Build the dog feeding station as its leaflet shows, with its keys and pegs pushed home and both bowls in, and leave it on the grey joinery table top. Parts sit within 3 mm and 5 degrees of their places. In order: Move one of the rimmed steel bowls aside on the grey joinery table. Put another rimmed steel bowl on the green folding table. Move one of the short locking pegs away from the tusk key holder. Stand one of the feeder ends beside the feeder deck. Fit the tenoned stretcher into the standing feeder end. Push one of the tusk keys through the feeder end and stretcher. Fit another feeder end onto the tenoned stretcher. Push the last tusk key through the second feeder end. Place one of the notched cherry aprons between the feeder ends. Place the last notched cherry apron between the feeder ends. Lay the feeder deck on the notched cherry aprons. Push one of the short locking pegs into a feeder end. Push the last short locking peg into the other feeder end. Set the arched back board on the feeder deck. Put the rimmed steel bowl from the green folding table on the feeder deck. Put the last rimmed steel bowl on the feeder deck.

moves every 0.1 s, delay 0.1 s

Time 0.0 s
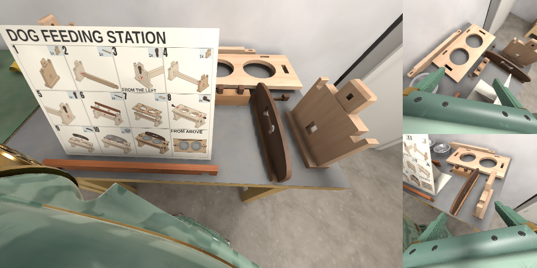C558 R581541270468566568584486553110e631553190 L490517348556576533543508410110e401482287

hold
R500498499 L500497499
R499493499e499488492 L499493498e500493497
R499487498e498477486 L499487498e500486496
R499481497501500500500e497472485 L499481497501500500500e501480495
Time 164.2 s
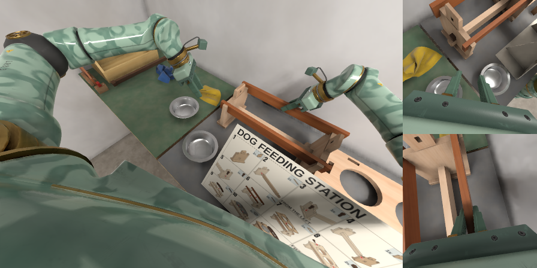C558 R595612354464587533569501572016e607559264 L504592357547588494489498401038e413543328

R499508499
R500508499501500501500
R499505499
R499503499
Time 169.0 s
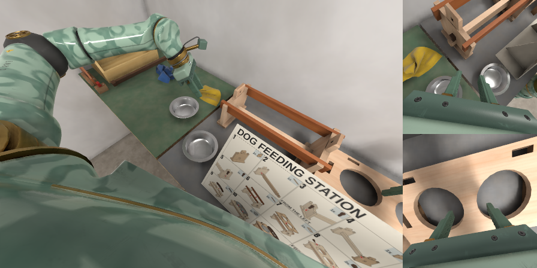C558 R671629262501600500572499431075e634554202 L504592357547588494489498401038e412543329

hold
R500505500
R500511500
R500514499
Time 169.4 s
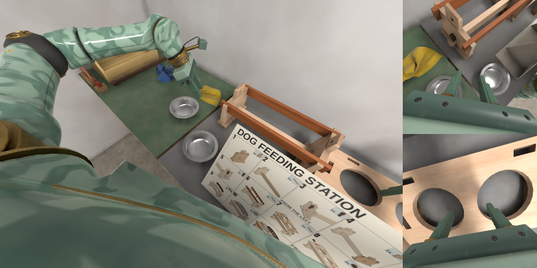C558 R671631262501600500572499431075e634554203 L504592357547588494489498401038e413543329

R500515499
R500515499501500500500
R500515500
R500510500
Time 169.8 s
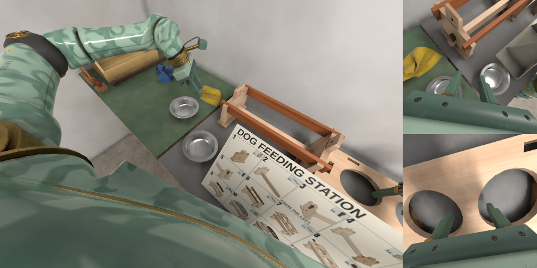C558 R671638261500600500572500431075e634557204 L504592357547588494489498401038e413543329

R500506499
hold
R500500500
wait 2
R500504500
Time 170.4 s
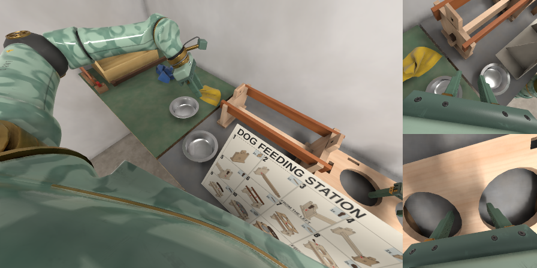C558 R671640261501600500572500431075e633559205 L504592357547588494489498401038e413543329

R499508500
R499507499
R500504499500500499500
hold
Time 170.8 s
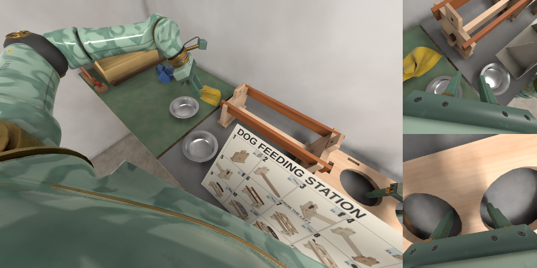C558 R671643261501600500572500431075e633560206 L504592357547588494489498401038e412543329

hold
hold
R500500499500500500460
R500500499500500500460
R500499500500500500460
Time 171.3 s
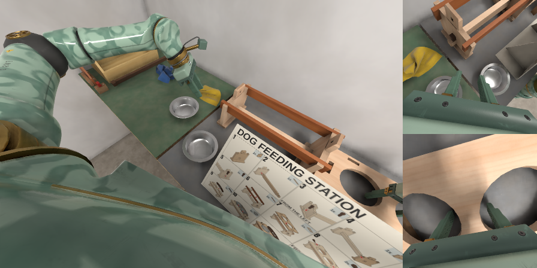C558 R671643261501600500572499431045e633560206 L504592357547588494489498401038e413543329

R500499500500500500460
R500499500500500500490
R500499500500500500490
R501499499500500500490
R503499497
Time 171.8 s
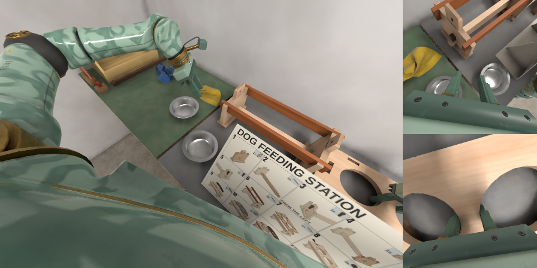C558 R671643261501600500572499431040e633560206 L504592357547588494489498401038e413543329

R505496495
R506491494
R504483496
R501475498
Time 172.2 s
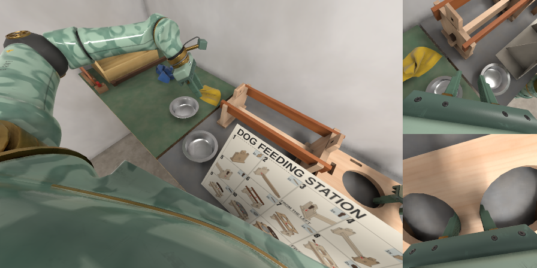C558 R672642259501600500572499431040e633559204 L503592357547588494489498401038e412543328

R500471499
R500475500
R500484500
R500490500
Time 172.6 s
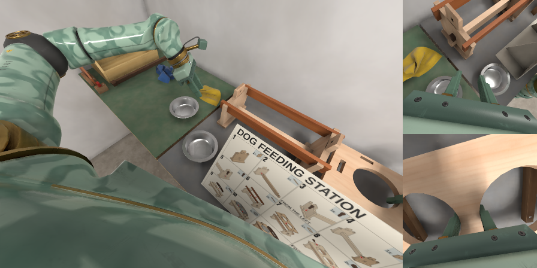C558 R673633259501600500572499431040e634555202 L503592357547588494489498401038e412543329

R499493500
hold
hold
hold
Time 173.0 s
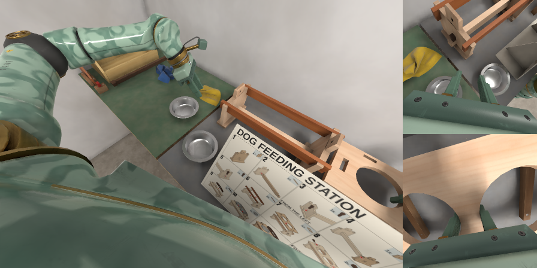C558 R673631259501600500572499431040e634554202 L503592357547588494489498401038e412543329

R499481499500499500500 L499486499
R499463499501498500500 L499473499
R499451499501498500500 L498475499
R499446500500498500500 L499484499
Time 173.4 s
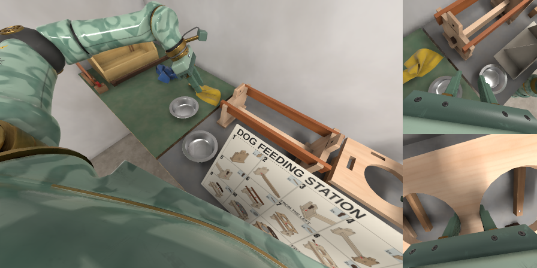C558 R673621259501600501574499432040e634551199 L503585357547588494489499401038e412541329

R498444501500497500500 L499492500
R495443502501495501500
R488445502501492501500
R482448503501488501500
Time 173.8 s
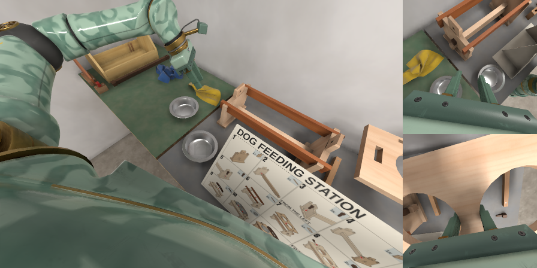C558 R671595260501600501579500439040e635543196 L503582357547588494489498401038e412539329

R476455505502485502500
R471465506502483502500
R469473505501482502500
R468478505501482502500
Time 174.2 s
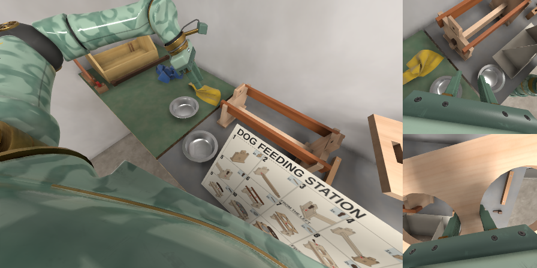C558 R661581262499600503591502459040e635539194 L503582357547588493489498401038e412539329

R467481506501483502500
R467482506501483502500
R467482506501482502500
R466482506502481502500
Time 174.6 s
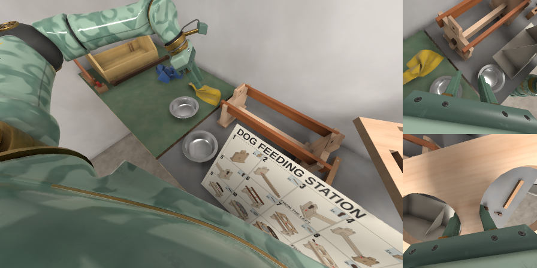C558 R647574265496600503599505485040e635538194 L503582357547588493489498401038e412539329

R465482506502482502500
R465481506501482502500
R466481507501482501500
R466482508502482501500
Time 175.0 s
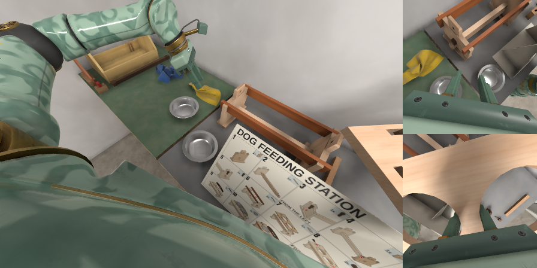C558 R633567268492600504599507514040e635536197 L503582357547588494489498401038e412539329

R467484508502482501500
R470487509501482501500
R473490512501482500500
R476492514502482500500
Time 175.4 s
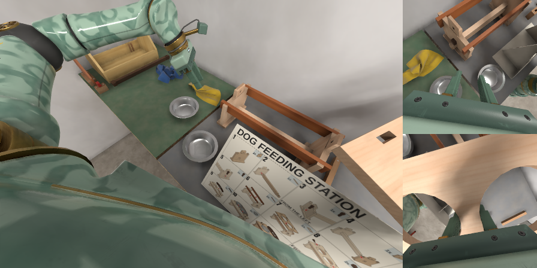C558 R619562272491599504591507542040e636535203 L503582357547588494489498401038e412539329

R479495515502483500500
R482497517502483500500
R484500519502483500500
R487502518502484500500
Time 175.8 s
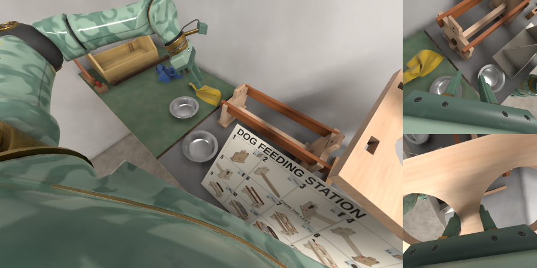C558 R610562281490599503573505568040e635534215 L503582357547588494489498401038e412539329

R492501511501490500500
R497498503
hold
hold
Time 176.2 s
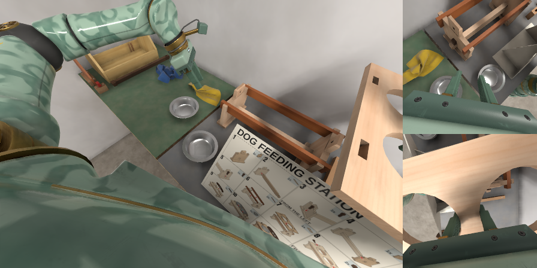C558 R608563284489599503567505574040e635534218 L503582357547588494489498401038e412539329

hold
hold
R495500509501492499500
R490503518502484499500
R488504522502482499500
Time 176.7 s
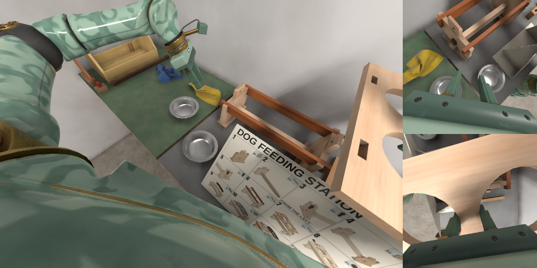C558 R607563286490599503563504578040e635534220 L503582357547588494489498401038e412539329

R488504522501483499500
R488504521502483499500 L500499499
R488504521502483499500
R489504521502483499500
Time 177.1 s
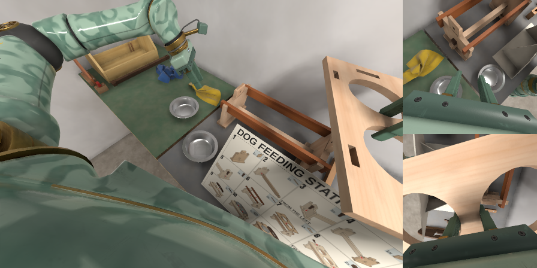C558 R602566295490599502538502593040e632533230 L503582357547588494489498401038e412539329

R489504522502483499500
R488504522502483499500
R488503521502483498500
R489503521502483498500
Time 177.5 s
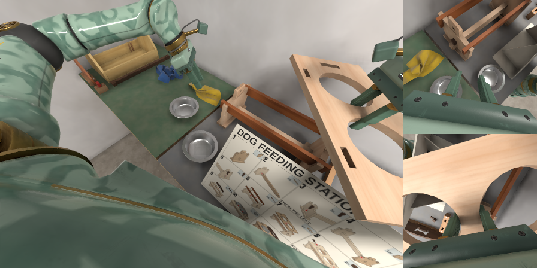C558 R597570305491600501510499599040e629533240 L504582357547588494489498401038e412539329

R488504522502483499500
R488504523502483499500
R488504523502483498500
R488504523501483498500
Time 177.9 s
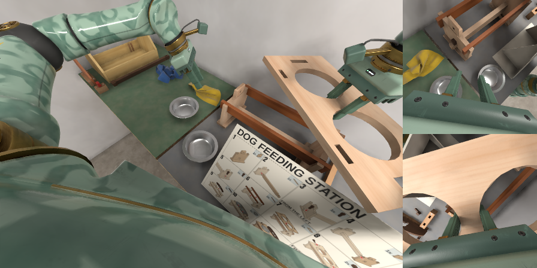C558 R592573316493600501482498598040e623532249 L504582357547588494489498401038e413539329

R487505523501483498500
R487505524502483498500
R487506524502483498500
R488510524502483498500
